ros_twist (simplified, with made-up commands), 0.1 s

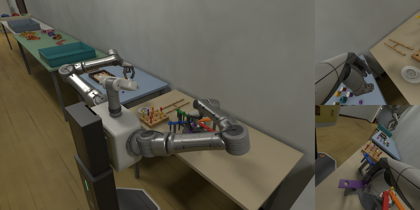R 483 -160 127, 0 -2 -100, -2 100 -2, 11, tips 16 37 136, 25 64 136, 7 64 136, -11 43 68. L 472 522 247, 0 0 -100, -100 4 0, 28, tips 15 -28 134, 26 -73 136, 7 -73 135, -11 -43 71. Base. Camera -362 -841 952, 54 66 -52, 77 -64 -1

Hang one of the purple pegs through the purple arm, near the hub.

right_twist: {linear: {x: 0.002, y: -0.001, z: -0.004}, angular: {x: 0.00, y: 0.00, z: 0.00}}
right_gripper: {position: 0.009}
right_thumb: {thumb_x: -0.005, thumb_y: -0.026, thumb_z: 0.007}
right_index: {index_x: 0.000, index_y: 0.000, index_z: 0.000}
right_middle: {middle_x: 0.000, middle_y: 0.000, middle_z: 0.000}
right_ring: {ring_x: 0.000, ring_y: 0.000, ring_z: 0.000}
left_twist: {linear: {x: 0.000, y: 0.000, z: 0.000}, angular: {x: 0.00, y: 0.00, z: 0.00}}
left_gripper: {position: 0.029}
left_thumb: {thumb_x: 0.000, thumb_y: 0.000, thumb_z: 0.000}
left_index: {index_x: 0.000, index_y: 0.000, index_z: 0.000}
left_middle: {middle_x: 0.000, middle_y: 0.000, middle_z: 0.000}
left_ring: {ring_x: 0.000, ring_y: 0.000, ring_z: 0.000}
cmd_vel: {linear: {x: 0.000, y: 0.000}, angular: {z: 0.00}}
